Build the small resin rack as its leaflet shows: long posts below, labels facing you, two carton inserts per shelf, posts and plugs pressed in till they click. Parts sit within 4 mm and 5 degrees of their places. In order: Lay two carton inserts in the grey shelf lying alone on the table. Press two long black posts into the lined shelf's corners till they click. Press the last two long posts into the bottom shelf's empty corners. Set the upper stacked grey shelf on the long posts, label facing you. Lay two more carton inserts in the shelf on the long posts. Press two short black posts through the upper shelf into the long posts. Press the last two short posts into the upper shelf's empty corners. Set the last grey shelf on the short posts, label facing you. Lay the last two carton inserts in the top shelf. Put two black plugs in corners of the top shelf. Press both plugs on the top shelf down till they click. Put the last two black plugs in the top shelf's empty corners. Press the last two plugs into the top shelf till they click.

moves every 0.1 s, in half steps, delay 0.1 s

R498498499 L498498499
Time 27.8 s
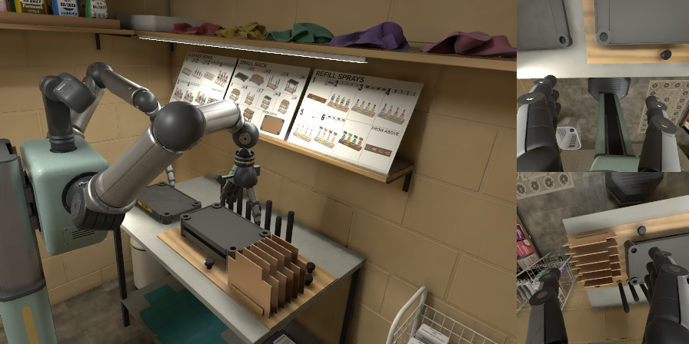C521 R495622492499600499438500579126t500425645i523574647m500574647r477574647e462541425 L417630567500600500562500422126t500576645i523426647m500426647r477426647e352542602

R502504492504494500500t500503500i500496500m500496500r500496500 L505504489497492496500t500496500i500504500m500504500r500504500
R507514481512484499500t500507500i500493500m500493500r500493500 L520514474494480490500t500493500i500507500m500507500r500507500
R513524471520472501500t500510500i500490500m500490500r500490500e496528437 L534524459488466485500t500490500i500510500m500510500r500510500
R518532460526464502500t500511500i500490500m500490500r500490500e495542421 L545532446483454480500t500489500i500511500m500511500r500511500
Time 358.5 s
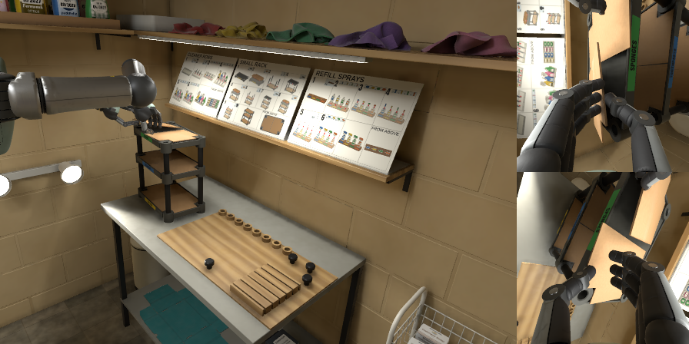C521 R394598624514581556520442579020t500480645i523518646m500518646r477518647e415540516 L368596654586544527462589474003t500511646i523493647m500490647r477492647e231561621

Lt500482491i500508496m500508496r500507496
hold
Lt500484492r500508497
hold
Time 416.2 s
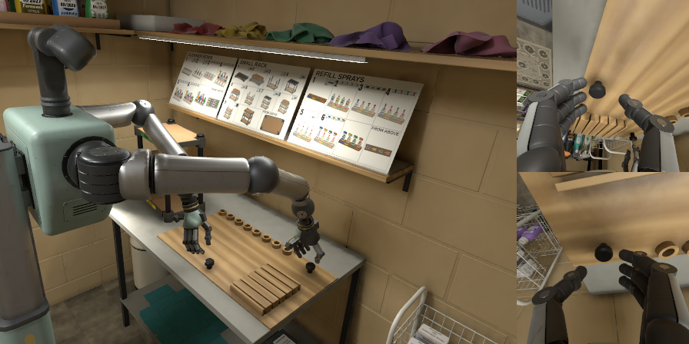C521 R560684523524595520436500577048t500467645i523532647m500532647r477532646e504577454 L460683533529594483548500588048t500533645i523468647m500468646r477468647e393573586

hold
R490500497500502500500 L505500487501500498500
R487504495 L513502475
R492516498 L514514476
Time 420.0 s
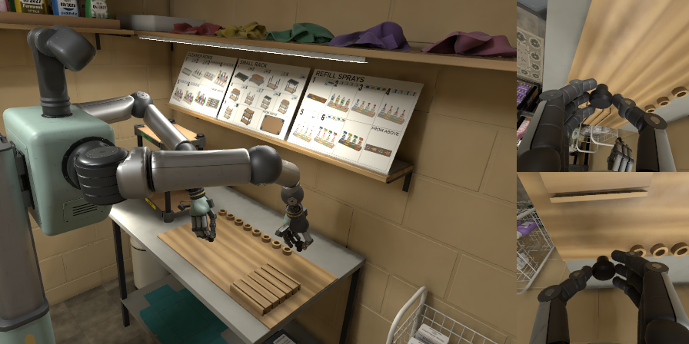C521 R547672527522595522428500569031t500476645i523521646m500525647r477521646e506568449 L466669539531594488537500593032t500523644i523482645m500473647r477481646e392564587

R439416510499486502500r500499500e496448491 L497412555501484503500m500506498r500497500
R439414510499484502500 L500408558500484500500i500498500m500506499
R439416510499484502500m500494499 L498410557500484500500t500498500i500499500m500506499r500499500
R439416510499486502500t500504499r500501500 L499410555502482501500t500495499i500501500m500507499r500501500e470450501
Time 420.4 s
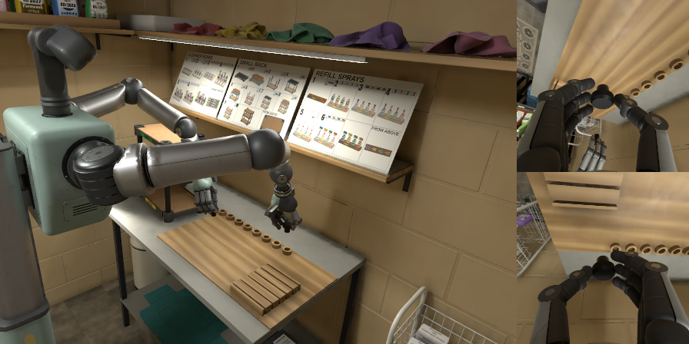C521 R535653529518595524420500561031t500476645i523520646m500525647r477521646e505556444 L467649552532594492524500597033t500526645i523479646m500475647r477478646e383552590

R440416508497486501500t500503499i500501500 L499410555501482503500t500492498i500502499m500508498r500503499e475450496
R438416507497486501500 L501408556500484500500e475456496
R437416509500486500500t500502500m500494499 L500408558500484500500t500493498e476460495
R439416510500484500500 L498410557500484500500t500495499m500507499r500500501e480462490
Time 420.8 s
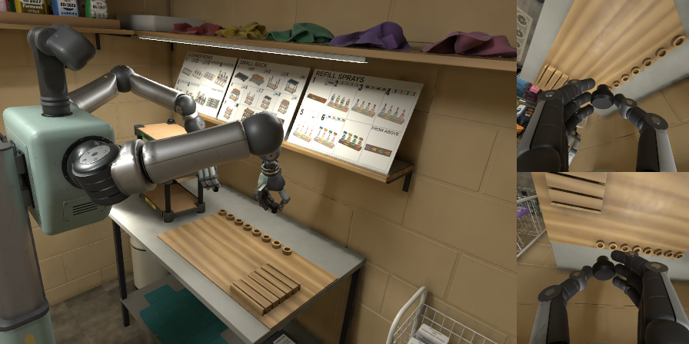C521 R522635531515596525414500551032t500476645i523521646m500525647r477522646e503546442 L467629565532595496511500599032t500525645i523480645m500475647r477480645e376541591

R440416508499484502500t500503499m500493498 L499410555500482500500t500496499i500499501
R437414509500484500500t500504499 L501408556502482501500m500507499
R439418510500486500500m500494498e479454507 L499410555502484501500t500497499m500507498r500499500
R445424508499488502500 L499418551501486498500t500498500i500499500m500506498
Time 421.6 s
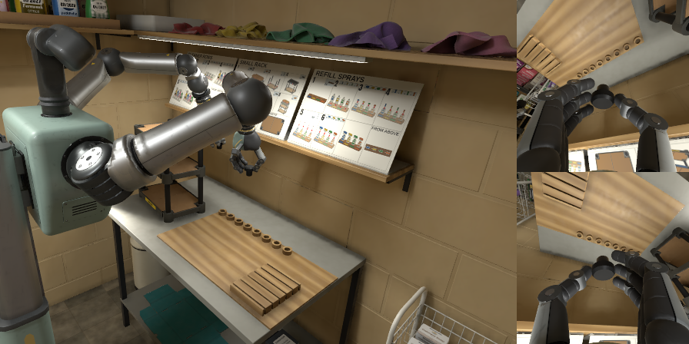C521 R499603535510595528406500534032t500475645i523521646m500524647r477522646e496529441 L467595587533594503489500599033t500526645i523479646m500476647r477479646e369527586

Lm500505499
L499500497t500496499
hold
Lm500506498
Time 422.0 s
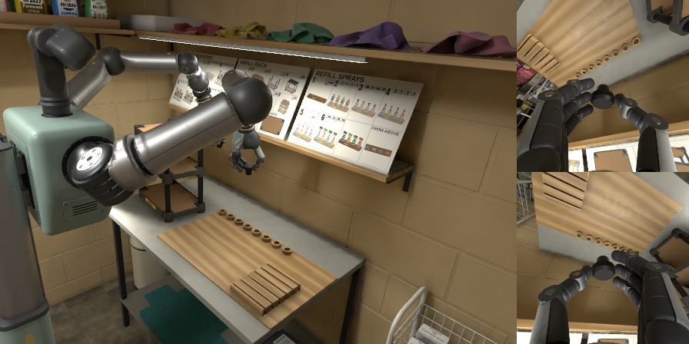C521 R499603535510595528406500533031t500476645i523521646m500525647r477522646e496529441 L468594587532595504489500599033t500526645i523479646m500476647r477479646e370527585

hold
Rt500503499m500495499
hold
Li500501500
Rm500494498 Lt500495499
Lr500501500 B500500501
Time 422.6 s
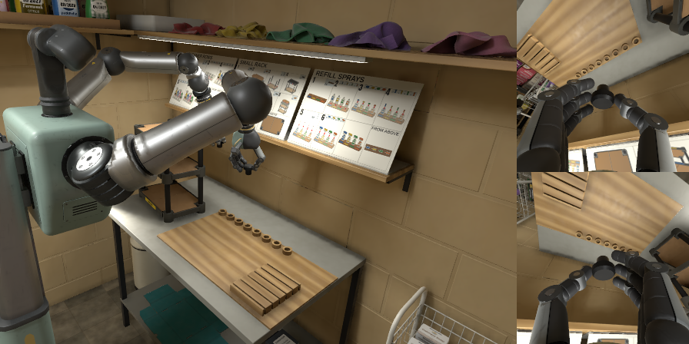C521 R499603535510595528406500533032t500475645i523521646m500525647r477522646e496529441 L468595587532595504489500599032t500526645i523479646m500476647r477479646e370527585

B503504508
Rt500504499m500494499 B508511523
Rt500505499i500499500r500499500 B513519539
Rm500493499 L491504513t500497499i500499500m500505499r500499500 B516526552
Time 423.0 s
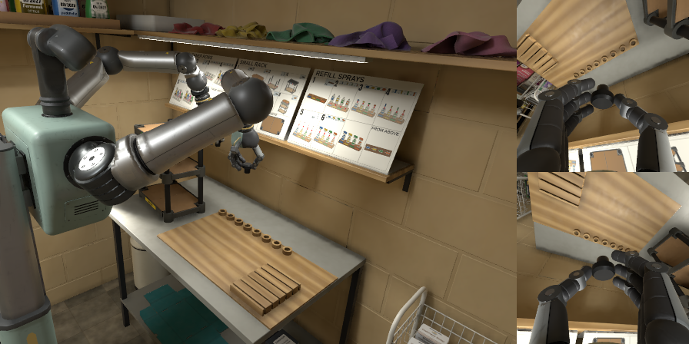C521 R497602540508595529405499530032t500475645i523521646m500525647r477522646e496529448 L464594591532595506485499599032t500525645i523480646m500475647r477479646e366527588

Lt500498499 B519531561
Rm500494499 B521534568
Rt500503499i500501500r500501500 B521533568
Lt500497499m500506499 B519531565
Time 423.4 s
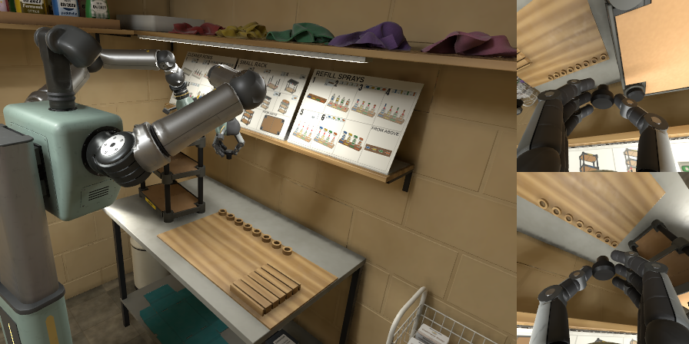C521 R476603579503596529401500513031t500476645i523520646m500525647r477521646e493529486 L435595624530595511468500595033t500526645i523479646m500475647r477479646e339527600

Rt500502500m500495499 B517528558
B515523549
Rm500494498 B510515533
R504500496t500503499 B505508517
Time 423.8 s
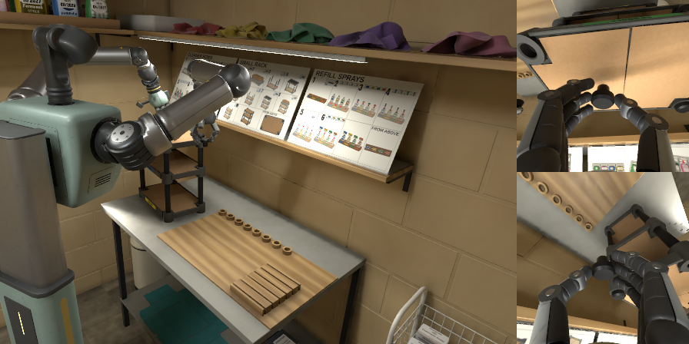C521 R450603611498596529400500495032t500475645i523521646m500525647r477522646e484529522 L401595647528595516452500587032t500526645i523479646m500476647r477479646e312527607

Rm500495499
hold
hold
Rt500504499
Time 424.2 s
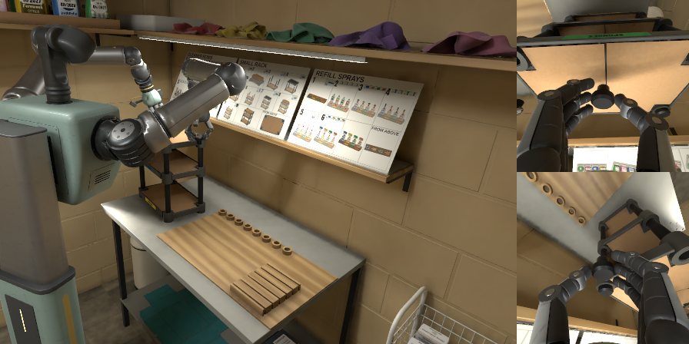C521 R446603615497595530400500492032t500475645i523521646m500525647r477522646e482529527 L396594649528595517449500586032t500526645i523479646m500476647r477479646e307527608

Rm500494498
hold
hold
hold
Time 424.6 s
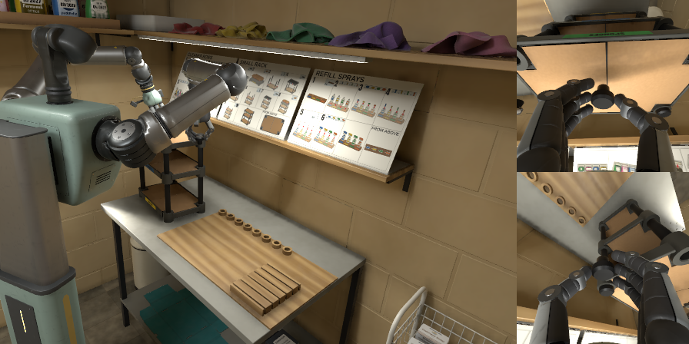C521 R446603615497596529400500492032t500475645i523521646m500524647r477522646e482529528 L396595650528595517449500586032t500526645i523479646m500476647r477478646e308527608

hold
R496498496m500494499 L496498498
R478492495500496500500t500505499 L478496512500496500500
R456486494500492500500 L456494525500492500500
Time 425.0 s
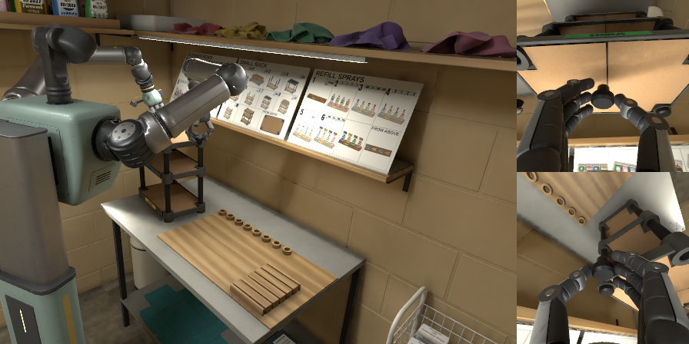C521 R446603615497595530400500492032t500475645i523521646m500524647r477522646e482529528 L396595650528595517449499586032t500526645i523479646m500476647r477478646e307527608

R435478492501490498500 L435492539501490498500
R420476489503488499500t500504499m500495499 L422490548501486498500
R416478489502486501500t500503499 L417494550500484500500
R420484491499486502500 L421500550500486500500
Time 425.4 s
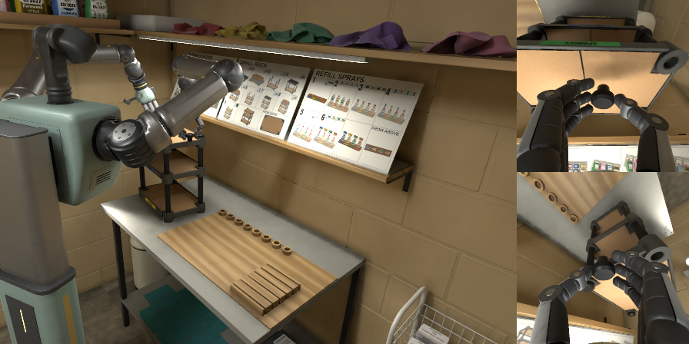C521 R433599613495595530401500485032t500476645i523521646m500525647r477522646e478527530 L384593658527594519442500582032t500526645i523479646m500476647r477478646e299528608

R421490492498486504500t500502499e467486526 L423506551499486502500e471508499
R425494493500488504500 L428510549499486502500e480506499
R443496494501490503500t500503499 L444508539500490500500
R462498495499494502500t500504499m500494498 L464504522500494500500
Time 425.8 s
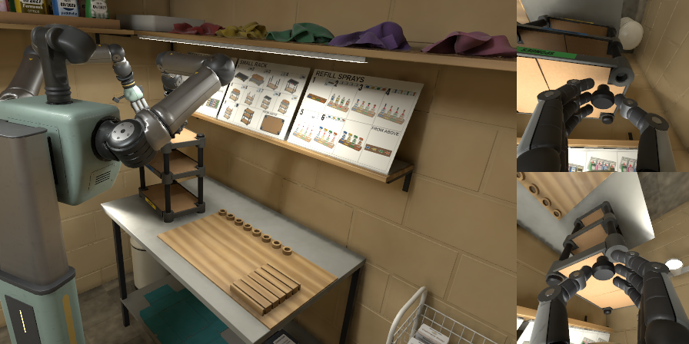C521 R416597612491595529403498475032t500475645i523521646m500525647r477522646e471523535 L367595670524595521434500575032t500526645i523479646m500476647r477478646e292530608

R482498495t500505499i500499500m500493498r500499500 L483500507
hold
Rt500506499
Rt500505499
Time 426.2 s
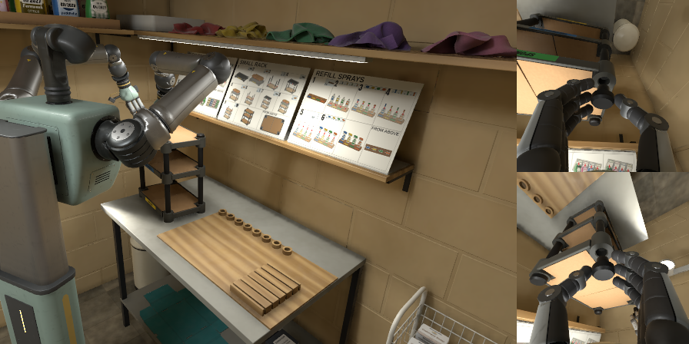C521 R410596612490595529404498472031t500475645i523521646m500524647r477521646e469523537 L362595674524595522432501573032t500526645i523479646m500476647r477478646e290531608

Rm500494499
Rt500504499i500501500m500495499r500501500
Rt500503499
R502500496t500502500
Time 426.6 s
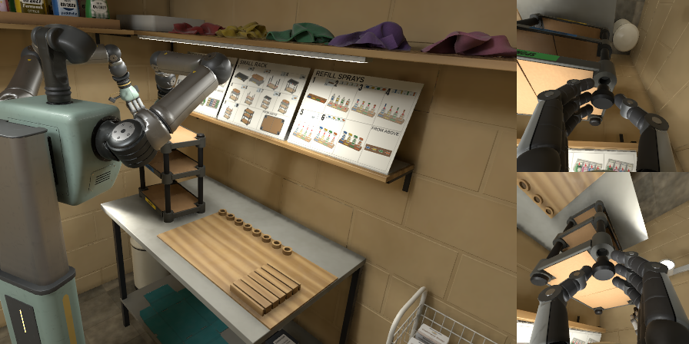C521 R410596612489595529404498472032t500476645i523521646m500525647r477521646e469523537 L362595673524595522432500573032t500526645i523479646m500476647r477478646e290531608

Rm500495499
Rt500502499
R502498496t500503499
hold
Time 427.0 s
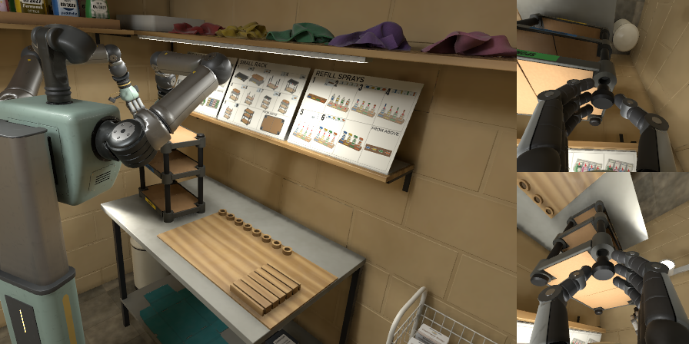C521 R411597612489595529404498472032t500475645i523521646m500525647r477522646e469523537 L362595673524595522432500573032t500526645i523479646m500476647r477478646e290531608

R499504497502498501500 L500504500
R498512499t500504499m500494498 L499514502500498500500
R498518499 L501522503499498497500
R498518499 L502520501
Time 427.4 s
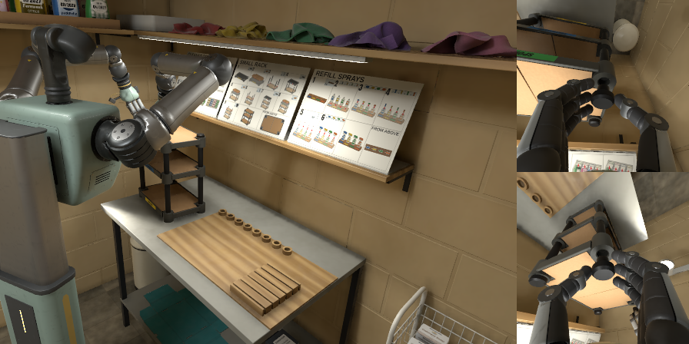C521 R411598612489595529404497472032t500475645i523521646m500525647r477522646e470524538 L362597674524595522431500573032t500526645i523479646m500476647r477478646e290531608

R498518499501500498500t500505499 L498516499
R499516497i500499500m500494499r500499500 L499514497
R500510496 L500510496
R502504496
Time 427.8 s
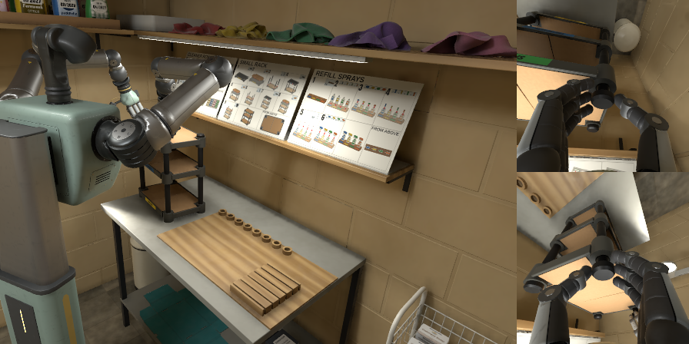C521 R410602613490595529404498472031t500475645i523521646m500524647r477522646e470526539 L362601675525594521431502573032t500526645i523479646m500476647r477478646e289534609

Rt500504499m500495499
Rt500503499i500501500r500501500
Rt500502499
Rt500501499m500498499 Lt500498500m500503499
Rt500501500i500499500m500499500r500499500 Lt500501500m500501500
Rt500499500i500499500m500501500r500499500 Li500499500m500499500r500499500
Ri500501500r500501500 Lt500501500
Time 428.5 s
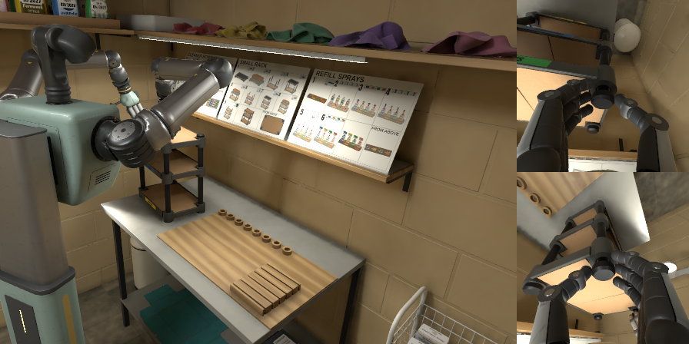C521 R410603612489595529404498472033t500475645i523521646m500526647r477521646e470526539 L362602674525594521431502573034t500527645i523479646m500475647r477478646e289534609

Rt500499500m500501500 Lt500501500i500498500m500499500r500498500
Rt500498500i500503500m500501500r500503500 Lt500502500i500498500m500498500r500498500
Rt500495500i500506500m500505500r500505500 Lt500506500i500494500m500495500r500494500
Rt500492500i500509500m500507499r500508500 Lt500507500i500491500m500493500r500492500
Rm500506500r500507501 Lt500505500
Rm500502500r500505501 L500498496m500497499r500495500
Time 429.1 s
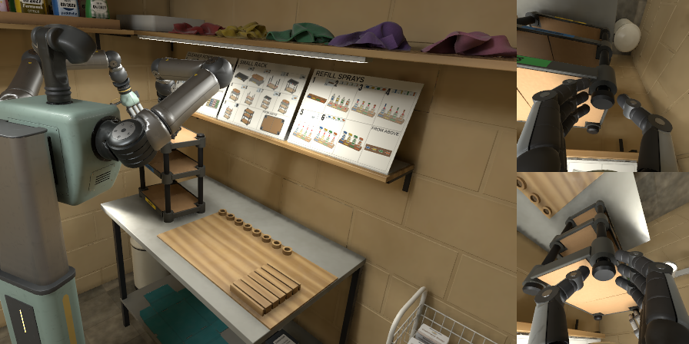C521 R410603613489595529404498472044t500469645i523528646m500531647r477528646e470526539 L362602675525595521431502573045t500532645i523472646m500470647r477472646e289534609

Rt500498500
Ri500501501r500502500
R498484499498500499500 L503486499498500504500
R494462499494500495500 L506464501495500511500e558468496
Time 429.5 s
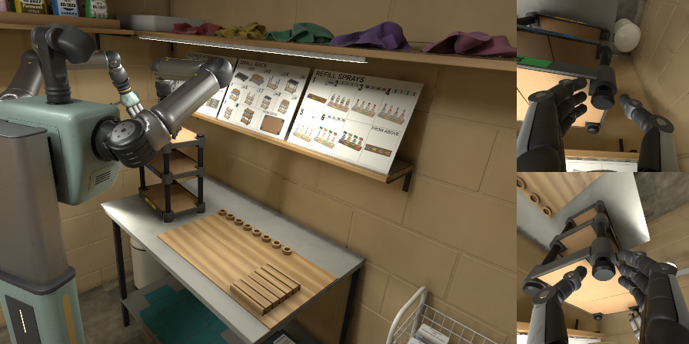C521 R410603612490595529404498472048t500467645i523531646m500532647r477531647e470526539 L362602674524595521431502572048t500533645i523468646m500468646r477468646e288534609

R479458494492500494500 L517458488494500512500e566456489
R456478485 L533474465e543470490
R455494482 L532492463
R474500489 L517498479
